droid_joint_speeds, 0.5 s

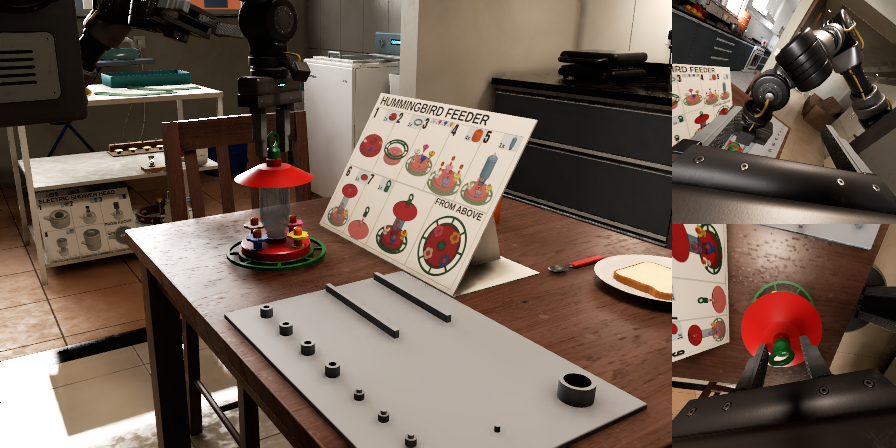R joints 110 -3 -121 96 -57 17 83, 488 -7 203, 0 0 -100, -96 -27 0, 44. L joints 37 38 -13 129 -58 14 -82, 443 98 412, 11 -99 -7, -92 -13 36, 110. Torso joints 762. Base. Camera -110 -943 422, 59 75 -31, 78 -62 0

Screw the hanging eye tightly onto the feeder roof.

[0.11, -0.08, -0.20, 0.03, 0.25, 0.07, -2.14, 0.60, 0.01, 0.00, 0.00, 0.00, 0.00, 0.00, 0.01, 0.00, -0.002, 0.000, 0.000, 0.000]
